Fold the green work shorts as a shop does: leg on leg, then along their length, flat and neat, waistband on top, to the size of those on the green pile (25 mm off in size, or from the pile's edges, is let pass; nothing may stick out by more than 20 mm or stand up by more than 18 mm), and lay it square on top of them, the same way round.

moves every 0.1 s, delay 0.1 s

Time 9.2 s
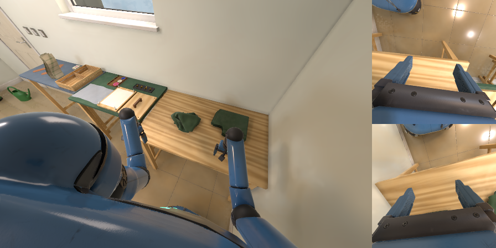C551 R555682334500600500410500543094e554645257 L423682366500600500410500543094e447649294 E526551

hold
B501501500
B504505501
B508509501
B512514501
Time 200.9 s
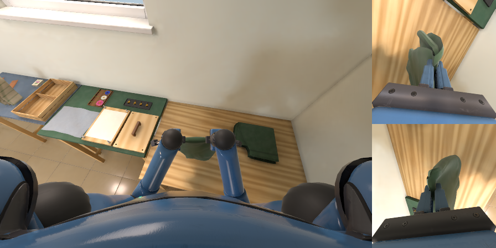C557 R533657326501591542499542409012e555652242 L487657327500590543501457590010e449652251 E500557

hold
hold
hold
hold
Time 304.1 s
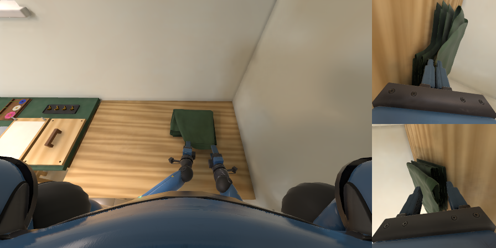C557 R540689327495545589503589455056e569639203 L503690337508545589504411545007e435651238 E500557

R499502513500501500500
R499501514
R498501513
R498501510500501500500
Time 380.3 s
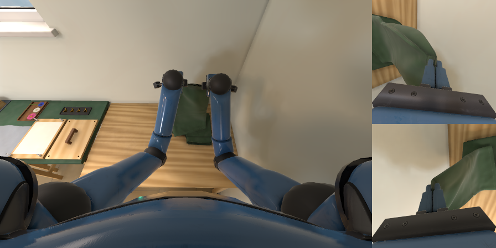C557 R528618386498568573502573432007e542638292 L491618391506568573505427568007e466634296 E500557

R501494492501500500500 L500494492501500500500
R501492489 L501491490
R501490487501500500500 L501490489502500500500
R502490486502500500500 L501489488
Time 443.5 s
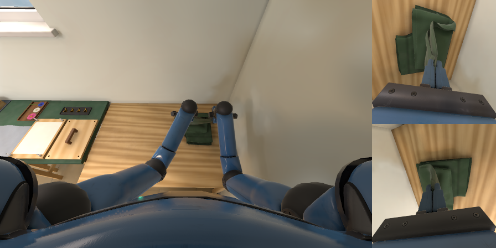C557 R543671372499591541503541409006e551647274 L505672374503591541508459591007e466641283 E500557

R500486499 L500486500
R500481500501500500500 L500481500501500500500
R500479500 L500478499
R500477500501500500500 L500477499501500500500
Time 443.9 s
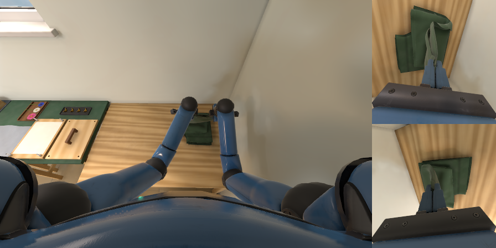C557 R543665371499591541503541409006e551647275 L505665375503591542508458591007e467640284 E500557

R500476500501500500500 L500476500
R500477499501500500500 L500477500501500500500
R500478500501500500500 L500477500
R500479501502500500500 L500479500501500500500
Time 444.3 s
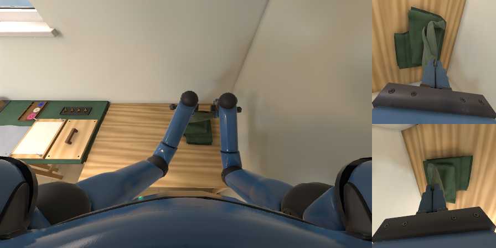C557 R543654372499590543503543410006e550645280 L505654375504590543508457590007e469638287 E500557

R500480502 L500481501502499500500
R500481502501500500500 L500481503
R500480503502500500500 L500480504502500500500
R500481504502500500500 L499481505
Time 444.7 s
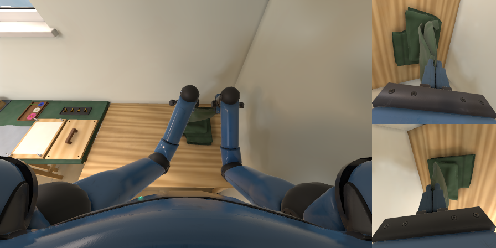C557 R543646373498589546503546411006e550643284 L505646376504589546507454588007e470636290 E500557

R500482505502500500500 L500482505502500500500
R500483505502500500500 L500483505
R500485505502500500500 L500485504502500500500
R500487504502500500500 L500487503
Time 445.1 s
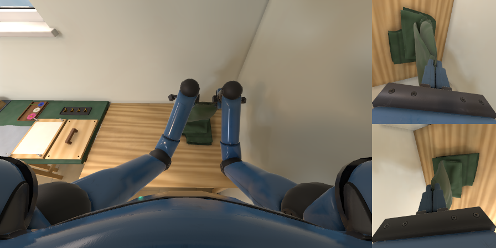C557 R543639375498588548503548412006e550642287 L505639378504588548507452587007e472634293 E500557

R500490502502500500500 L500491502501500500500
R500494501 L500494501501500500500
hold
hold
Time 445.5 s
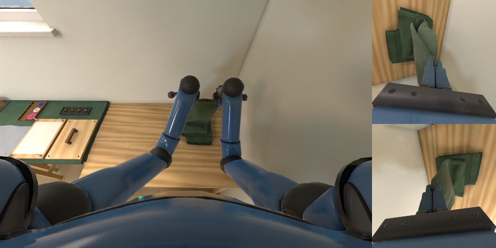C557 R543636376498587550503550413006e549640290 L505636379504587549507451587007e472633294 E500557

hold
hold
R500499499
hold
hold
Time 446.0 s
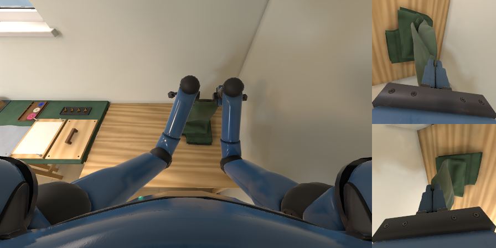C557 R543636376498587550503550413006e549640290 L505636379504587549507450587007e472633294 E500557

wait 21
L500500500500496500500
L500500500501492500500
L500499499501490500500
L500499499500490500500
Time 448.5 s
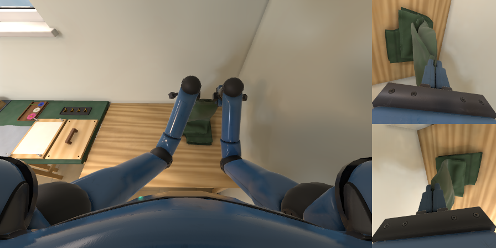C557 R543636376498587550503550413006e549640290 L505636379501587550502450587007e473633294 E500557

L500499499500490500500
L500499499500490500500
L500500499500490500500
L500499500500489500500
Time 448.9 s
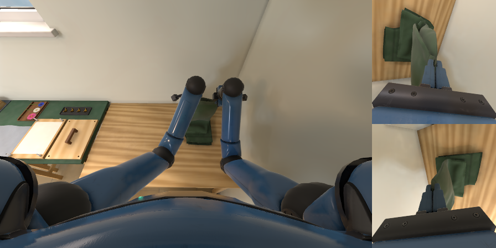C557 R543636376498587550503550413006e549640290 L505636379493587550489450586007e476632294 E500557

L500499500500489500500
L500499499500491500500
L500500499500495500500
L500499499500498500500
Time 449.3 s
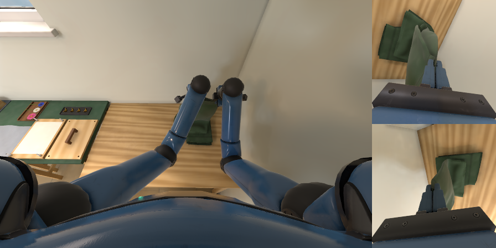C557 R543636376498587550503550413006e549640290 L505636379485587548475450583007e478630295 E500557

L499499499
hold
hold
hold
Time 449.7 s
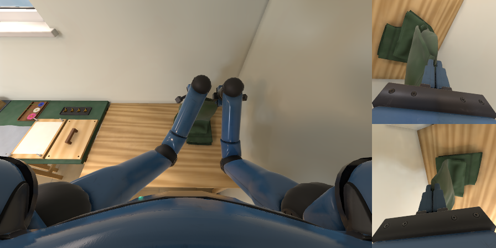C557 R543636376498587550503550413006e549640290 L505636379485587547474450583007e478630295 E500557

hold
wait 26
L500499500
R500499501 L500499502 B499500500
R500499504 L500499504 B496500500
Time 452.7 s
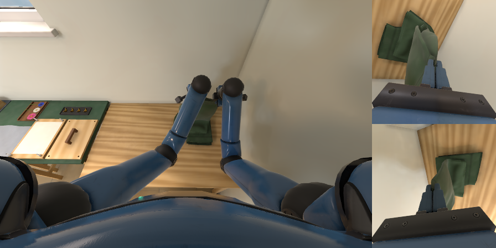C557 R543636376498587550503550413006e549640290 L505636379485587547474450583007e478630295 E500557

R500499506 L500499505 B494500500
R500499506 L500499506 B492500500
R500498507 L500499508 B490500500
R500498510 L500499510 B488500500
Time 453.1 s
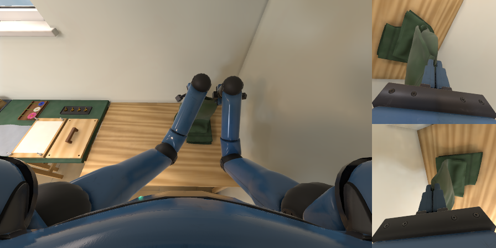C557 R543636378498587549503549413006e549639291 L505636381485587547474450583007e478628297 E500557

R500499512 L500499511 B487500500
R500499513 L500499513 B486500500
R500499514 L500499514 B485500500
R501499514 L500499514 B485500500
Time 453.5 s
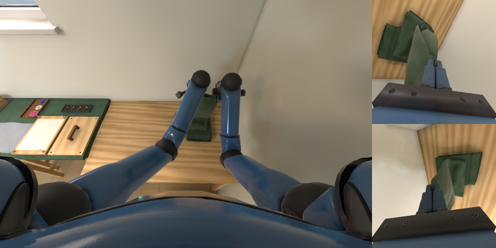C557 R543636385498587549503549413006e549637295 L506636388485587547474450583007e479625300 E500557

R501499514 L500499514 B485500500
R500499514 L499499514 B485500500
R500499514 L499499514 B485500500
R500498512 L500499513 B486500500
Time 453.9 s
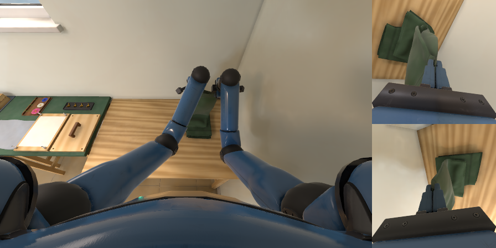C557 R543636392498587549503549413006e549634299 L505636394485587547474450583007e479621304 E500557

R500499511 L500499512 B488500500
R500499510 L500499510 B490500500
R501500509 L500499509 B491500500
R501500507 L500500507 B493500500
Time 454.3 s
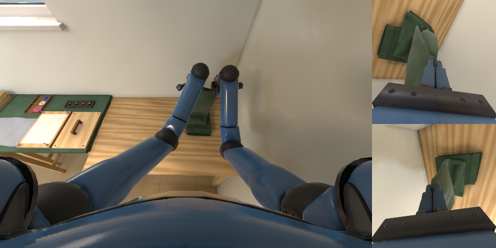C557 R543636396498587549503550413006e549632303 L505636399485587547474450583007e480618308 E500557

R500499505 L500500504 B495500500
L500499502 B497500500
hold
hold
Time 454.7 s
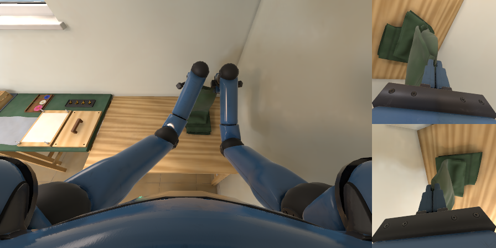C557 R543636398498587550503550413006e549631304 L505636401485587547474450583007e480617309 E500557

hold
hold
hold
R498493499502500499500 L498494499502499500500
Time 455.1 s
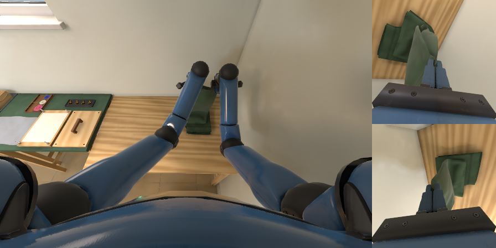C557 R543636398498587550503550413006e549631304 L506636401485587547474450583007e480617309 E500557

R497487499504500499500 L496488498504498500500
R496482498505500499500 L495484498504497500500
R495480497505500499500 L495482498504497500500
R494478498505500498500 L494479498505497500500
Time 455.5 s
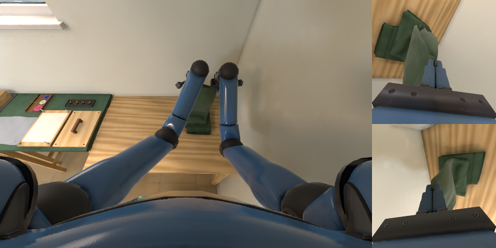C557 R541630398499584554504554416006e548631304 L504631401484584551472446580007e480618308 E500557

R494476498505500498500 L493478498505497501500
R493475498505500499500 L493478498504497501500
R493476498505500499500 L493479498504497500500
R493478497505500499500 L493480498505497500500
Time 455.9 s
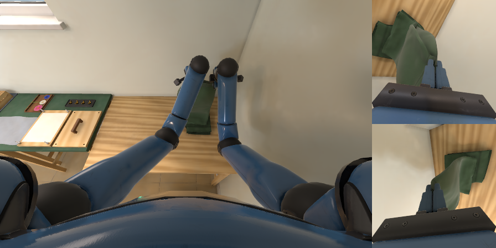C557 R538620397501580560505560420006e545629305 L501621400481581556469441575007e480617308 E500557

R493479497504500498500 L493481497505498501500
R493480496504500498500 L492482496504498500500
R492481495504500498500 L492484496503498500500
R492482495503500498500 L492485495503498500500
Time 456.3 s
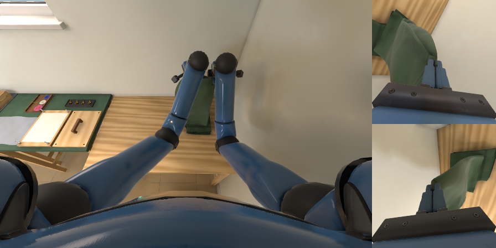C557 R535611396502576565506565424006e542628307 L498614399480577560467437570007e480617308 E500557

R491481495503499498500 L491485495503498499500
R491482494503499498500 L490485494503498499500
R491483493503500498500 L490485494503498500500
R491483493504500498500 L491486494502498500500
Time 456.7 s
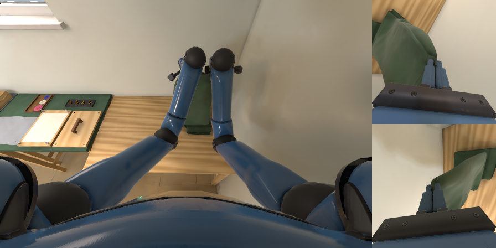C557 R531604394504573568509568427006e539626308 L494607397479575563464434566007e479618308 E500557

R491483493504500498500 L491487494502499500500
R492485494503500498500 L491488494503498500500
R493487495503500498500 L492490495503498499500
R494489496503500498500 L494491496503498499500
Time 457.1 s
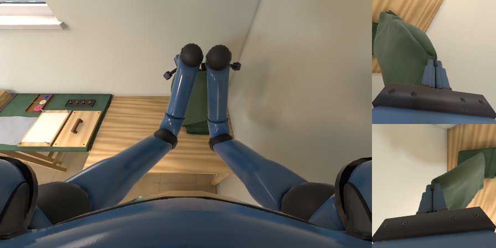C557 R528598392506570572511571430006e536624308 L491602395478573565463432564007e479618308 E500557

R495491496503499499500 L495493497503498500500
L497496498
R500498499
hold
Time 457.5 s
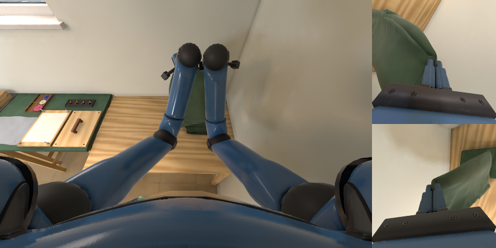C557 R526594390506567574512573433006e534624308 L489600394478571567461431561007e478619308 E500557

hold
hold
hold
hold
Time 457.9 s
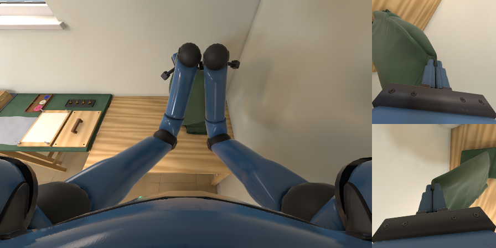C557 R526595390506567574512573433006e534624308 L489600394478571567461431561007e478619308 E500557

hold
hold
hold
hold
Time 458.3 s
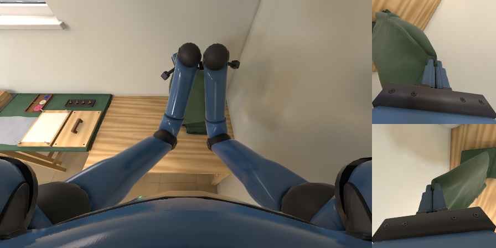C557 R526594390506567574512573433006e534624308 L489600394478571567461431561007e478619308 E500557

hold
hold
hold
hold
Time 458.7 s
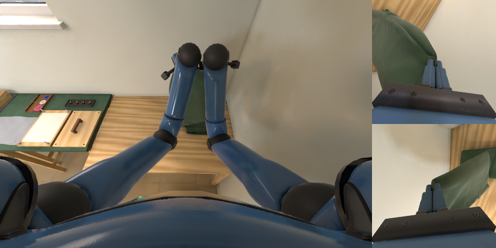C557 R526595390506567574512573433006e534624308 L489600394478571567461431561007e478619308 E500557

hold
hold
hold
hold
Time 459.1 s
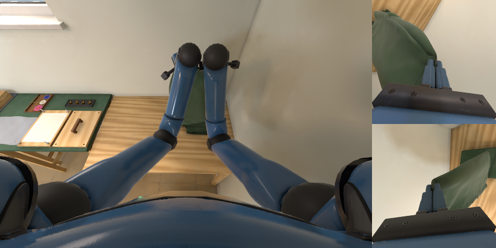C557 R526594390506567574512573433006e534624308 L489600394478571567461431561007e478619308 E500557

hold
hold
hold
hold
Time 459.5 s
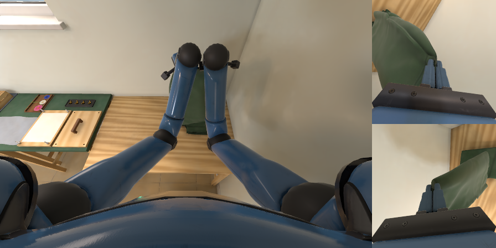C557 R526594390506567574512573433006e534624308 L489600394478571567461431561007e478619308 E500557

hold
hold
hold
hold
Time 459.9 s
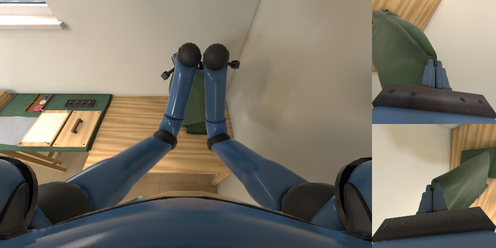C557 R526594390506567574512573433006e534624308 L489600394478571567461431561007e478619308 E500557

hold
hold
hold
hold
hold
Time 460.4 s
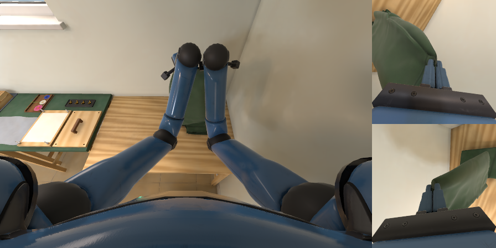C557 R526594390506567574512573433006e534624308 L489600394478571567461431561007e478619308 E500557

R499499496501500499500 L498499496502502500500
R496499493502500499500 L495499493503505501500
R493499490502500500500 L493499491502506501500
R492498488502500500500 L492499489502505501500
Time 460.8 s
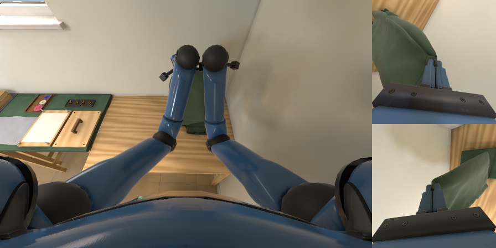C557 R524595389507566575513574434006e533625306 L488600392481569570465429561007e476622306 E500557

R493499488502500500500 L492499488503505501500
R492499488502500500500 L492500488503505501500
R492499488502500500500 L491499488503503501500
R491499487503500500500 L490499487503502501500
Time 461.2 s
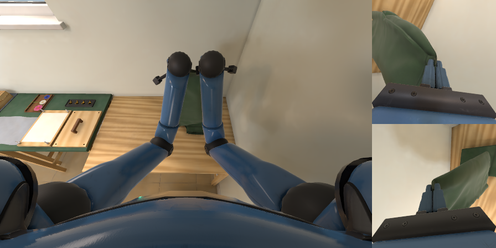C557 R521594384507564577513576436006e531628303 L484600387485566574470426561007e473627302 E500557

R489499485504499500500 L489499485503501501500
R489499483504499500500 L488499484503500501500
R488499482503500500500 L487499482503500501500
R488499482503500500500 L487499482503500501500
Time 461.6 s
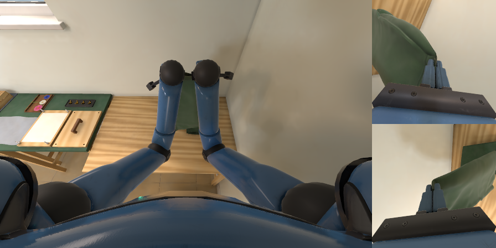C557 R516594377506560580513579440006e528631297 L479600380486563577472423558007e470632297 E500557

R487500482503499500500 L487500482504500501500
R488500482503499500500 L488500483504500501500
R489500484504500500500 L489500484503500501500
R490499485504500500500 L490500485503500501500
